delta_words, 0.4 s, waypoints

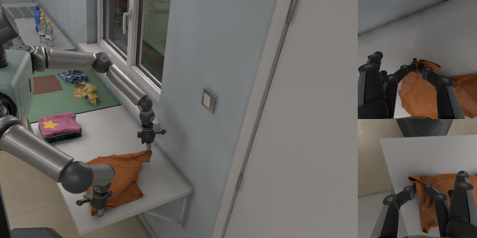R -218 1255 1075, -14 97 22, -51 -26 82, 0, tips 0 -4 142, 23 87 141, 0 8 150, -23 78 145. L -16 1192 1458, 10 99 6, 18 4 -98, 0, tips 0 9 145, 23 -79 145, 0 -9 146, -23 -77 145. Base. Camera 2049, 7 55 83, 99 -12 0

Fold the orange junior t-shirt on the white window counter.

R right 0 tipaway 0 open 1t500520488i500502499m500457467 L right 18 down 39 away 1 tipaway 2 cw 3 tipright 2t500474485i500500500m500538474r500500500 B500500500
